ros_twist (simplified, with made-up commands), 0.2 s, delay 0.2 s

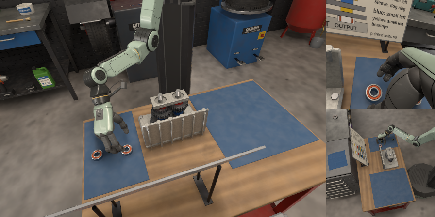R 702 -51 66, -5 33 -94, 100 9 -2, 68, tips 19 13 149, 31 99 150, 8 100 150, -14 48 79. Base. Camera 1082 241 666, -68 -20 -70, -23 97 -6

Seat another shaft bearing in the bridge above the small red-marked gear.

twist: {linear: {x: 0.004, y: -0.002, z: -0.004}, angular: {x: 0.00, y: 0.01, z: -0.05}}
gripper: {position: 0.068}
thumb: {thumb_x: 0.000, thumb_y: 0.000, thumb_z: 0.000}
index: {index_x: 0.000, index_y: 0.000, index_z: 0.000}
middle: {middle_x: 0.000, middle_y: 0.000, middle_z: 0.000}
ring: {ring_x: 0.000, ring_y: 0.000, ring_z: 0.000}
cmd_vel: {linear: {x: 0.000, y: 0.000}, angular: {z: 0.00}}
